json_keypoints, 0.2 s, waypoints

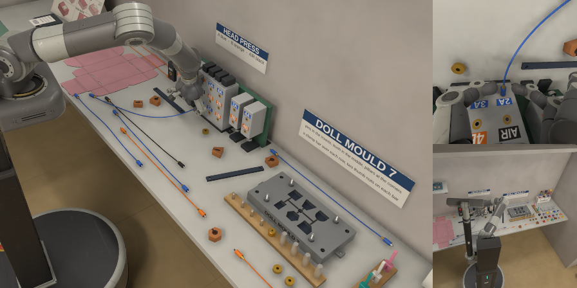R 668 4 69, 22 20 -95, -15 97 17, 25, tips 0 -25 158, 30 124 157, 0 23 160, -30 125 157. Base. Camera -28 -1224 1107, 42 62 -66, 86 -51 6
{"arm": {"points": [641.4, -20.4, 183.4, 671.0, -18.1, 65.0, 664.4, 25.5, 72.7], "thumb": [0.0, -25.4, 157.7], "index": [30.3, 124.4, 157.0], "middle": [0.0, 22.7, 159.7], "ring": [-30.3, 124.8, 156.9]}, "base": [0.0, 0.0, 0.000]}

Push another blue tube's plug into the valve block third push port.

{"arm": {"points": [624.7, -23.2, 194.3, 654.2, -20.8, 75.9, 647.3, 23.1, 83.6], "thumb": [0.0, -25.6, 157.5], "index": [30.3, 124.4, 157.1], "middle": [0.0, 22.6, 159.8], "ring": [-30.3, 125.1, 156.7]}, "base": [0.1, 0.0, 0.000]}
